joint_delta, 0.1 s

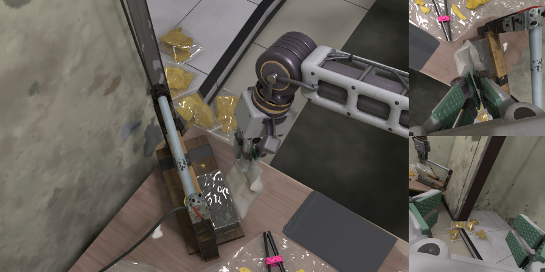R joints -27 13 -5 127 -95 46 -80, 433 -61 265, 55 83 -7, 83 -54 12, 112. L joints -44 63 38 104 54 -73 -37, 402 696 191, 20 27 -94, 56 76 33, 2. Torso joints 18. Camera 65 1116 1091, 39 -38 -84, -80 -59 -11

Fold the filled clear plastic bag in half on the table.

L502498499496500508496498
